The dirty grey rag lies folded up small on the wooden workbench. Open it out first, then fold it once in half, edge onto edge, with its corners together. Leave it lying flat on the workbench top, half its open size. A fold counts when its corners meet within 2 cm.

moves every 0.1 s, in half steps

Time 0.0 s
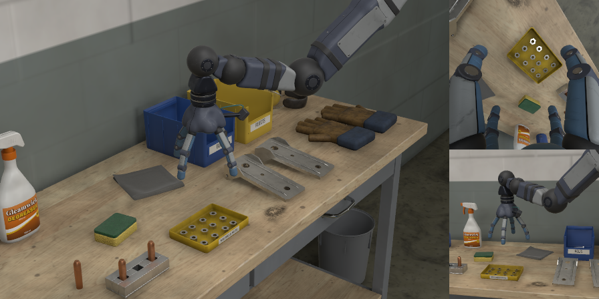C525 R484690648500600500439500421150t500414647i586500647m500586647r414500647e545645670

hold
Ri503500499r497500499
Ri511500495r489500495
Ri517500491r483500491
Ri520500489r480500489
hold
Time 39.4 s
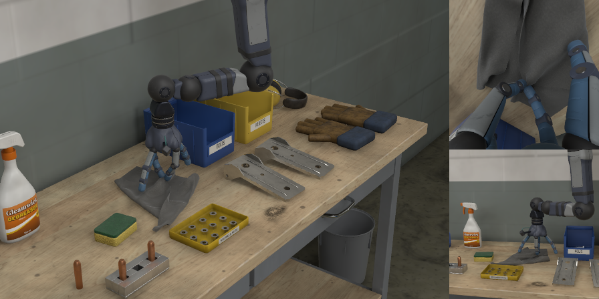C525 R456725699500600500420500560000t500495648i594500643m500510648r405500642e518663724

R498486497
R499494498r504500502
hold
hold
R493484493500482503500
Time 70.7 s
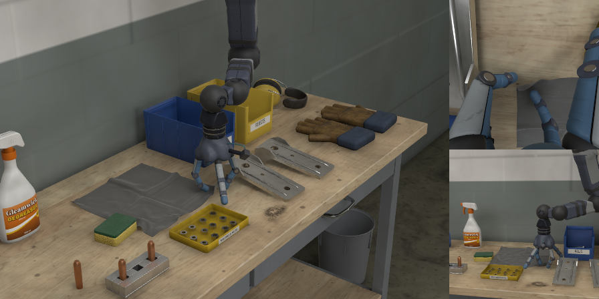C525 R490729690500600500402500479035t500474647i615500629m500526647r386500629e511658749

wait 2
Rm500499500
Rt500504500m500496500
Rt500505500m500495500
Rt500505500m500495500
Rt500505500m500495500
Rt500505500m500495500
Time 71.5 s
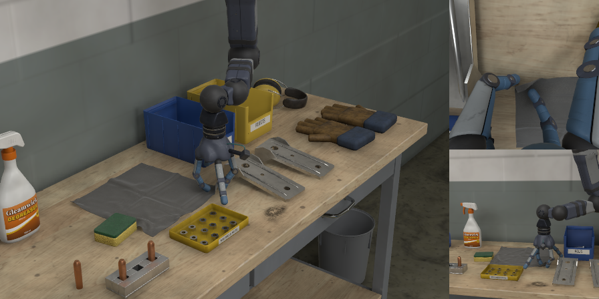C525 R490729690500600500402500479025t500480647i615500629m500520647r386500629e511658750

Rt500505500m500495500
Rt500505500m500495500
Rt500505500m500495500
Rt500505500m500495500
Rt500505500m500495500
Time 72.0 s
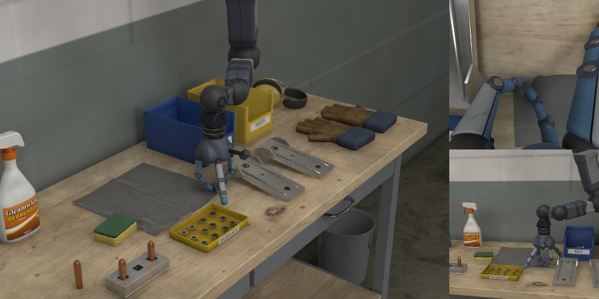C525 R490729690500600500402500479010t500487647i615500629m500514647r386500629e511658750

Rt500505500m500495500
Rt500505500m500494500
Rt500505500m500494500
Rt500505500m500494500
Rt500506499m500498499
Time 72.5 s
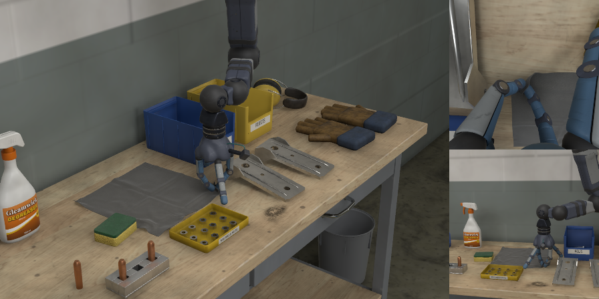C525 R490729690500600500402500479000t500492648i615500629m500508648r386500629e511658750

Rt500504498m500496498
Rt500508495i498500501m500489494r502500502
Rt500512493i495500504m500483491r505500504
Rt500514492i494500505m500480489r506500505
Ri494500505r506500505
R499498498i494500505r506500505e517498500
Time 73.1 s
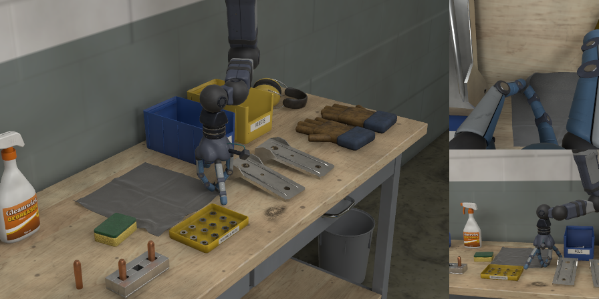C525 R490729690500600499402500479000t500493648i609500633m500508647r391500634e511658750

R499490498i494500505r507500505e546494499
R500482500i493500505r507500505e555494495
R498476501i493500504r507500504e546496489
R493472500i495500503r507500504
R491474501i495500503r507500504
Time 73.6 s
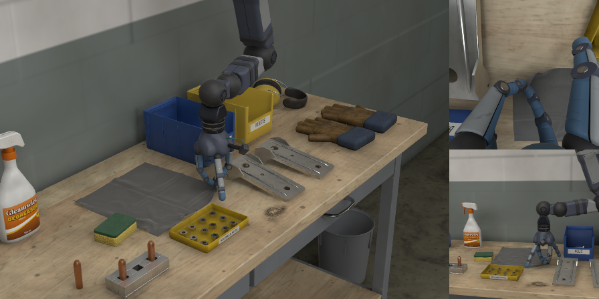C525 R489725690500600500402500479000t500493648i600500640m500508648r400500640e522657748

R494484502i493500504r507500504
R497492500i494500503r507500504
hold
Ri497500501
Ri497500501
